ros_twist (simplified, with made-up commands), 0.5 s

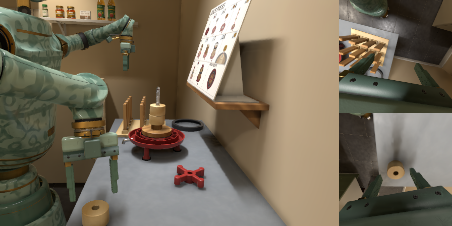R 380 -373 65, 9 -24 -97, 95 32 1, 76. L 389 425 276, 0 0 -100, 0 100 0, 110. Base. Camera 485 -851 362, 10 96 -24, 99 -10 4

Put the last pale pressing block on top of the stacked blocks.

right_twist: {linear: {x: 0.006, y: -0.016, z: -0.039}, angular: {x: 0.00, y: 0.00, z: 0.00}}
right_gripper: {position: 0.076}
left_twist: {linear: {x: 0.000, y: 0.000, z: 0.000}, angular: {x: 0.00, y: 0.00, z: 0.00}}
left_gripper: {position: 0.110}
cmd_vel: {linear: {x: 0.000, y: 0.000}, angular: {z: 0.000}}
